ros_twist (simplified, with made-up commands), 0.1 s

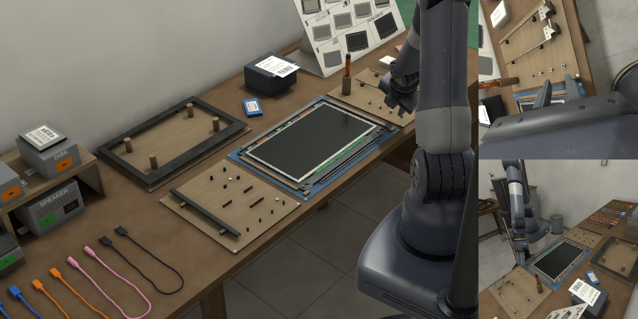R 330 -362 859, 29 -46 -84, -91 13 -39, 29. Camera -263 1010 1816, 51 -61 -60, -80 -60 -7

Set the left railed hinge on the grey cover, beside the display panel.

twist: {linear: {x: -0.098, y: -0.153, z: 0.018}, angular: {x: 0.34, y: 0.69, z: -0.24}}
gripper: {position: 0.029}
